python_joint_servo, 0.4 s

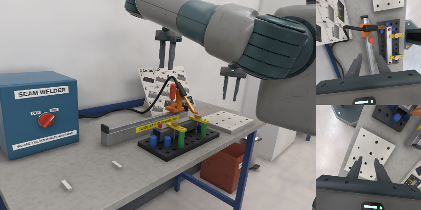R joints 81 74 -83 127 -93 90 125, 451 -397 158, 0 0 -100, 96 30 0, 44. L joints 106 2 -95 70 106 -92 -22, 644 -83 316, 0 0 -100, -100 0 0, 46. Torso joints 775. Base. Camera -98 726 444, 67 -69 -28, -71 -71 6
right.servo_j([1.415, 1.298, -1.455, 2.220, -1.628, 1.565, 2.190])
right.gripper.move(0.044)
left.servo_j([1.855, 0.030, -1.652, 1.223, 1.857, -1.599, -0.390])
left.gripper.move(0.046)
torso.move(0.775)
base.move(0.000, 0.000, 0.000)

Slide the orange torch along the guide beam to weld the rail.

finish()
